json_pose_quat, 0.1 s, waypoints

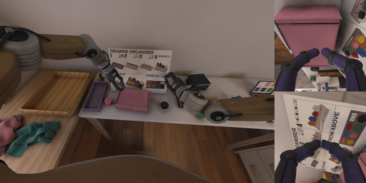R 529 -118 203, 89 32 -32, -32 -6 -95, 0, tips 0 -6 145, 0 6 146. L 496 143 123, -1 -42 -91, 100 -3 0, 3, tips 0 10 146, 0 -9 146. Base. Head 6 52. Camera 94 7 613, 61 6 -79, 10 -99 0
{"right": {"position": [0.529, -0.118, 0.203], "rotation": [0.486, -0.653, 0.483, -0.323], "gripper": 0.000, "thumb": [0.000, -0.006, 0.145], "index": [0.000, 0.006, 0.146]}, "left": {"position": [0.496, 0.143, 0.123], "rotation": [0.150, 0.699, 0.682, -0.157], "gripper": 0.003, "thumb": [0.000, 0.010, 0.146], "index": [0.000, -0.009, 0.146]}, "base": [0.000, 0.000, 0.000], "head": [0.104, 0.906]}

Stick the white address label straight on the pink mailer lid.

{"right": {"position": [0.525, -0.089, 0.204], "rotation": [0.493, -0.661, 0.480, -0.298], "thumb": [0.000, 0.000, 0.142], "index": [0.000, -0.002, 0.141]}, "left": {"rotation": [0.147, 0.699, 0.682, -0.154], "thumb": [0.000, 0.011, 0.146], "index": [0.000, -0.010, 0.146]}, "base": [0.000, 0.000, 0.001], "head": [0.101, 0.906]}
